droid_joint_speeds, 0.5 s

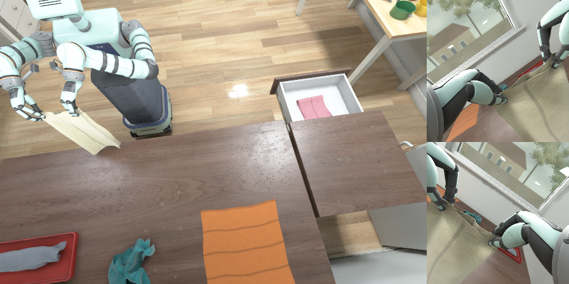R joints 123 57 -64 91 91 -86 94, 653 -62 1146, 34 26 -90, 93 0 35, 0, tips 12 31 106, 22 39 104, 4 42 106. L joints 104 41 -29 90 82 -113 91, 654 60 1145, 34 -26 -90, -94 1 -35, 0, tips 12 -32 106, 16 -45 106, 3 -42 107. Torso joints 120. Base. Camera 1107 535 1756, -39 2 -92, 14 99 -4

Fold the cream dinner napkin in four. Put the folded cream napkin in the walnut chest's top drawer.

[0.02, -0.02, 0.01, -0.05, 0.04, -0.02, -0.03, 1.00, 0.000, 0.000, 0.000, 0.000, 0.000, 0.000, 0.000, 0.000, 0.000, 0.04, -0.01, 0.00, -0.06, 0.04, -0.03, -0.01, 1.00, 0.000, 0.000, 0.000, 0.000, 0.000, 0.000, 0.000, 0.000, 0.000, 0.000, 0.000, 0.000, 0.000]
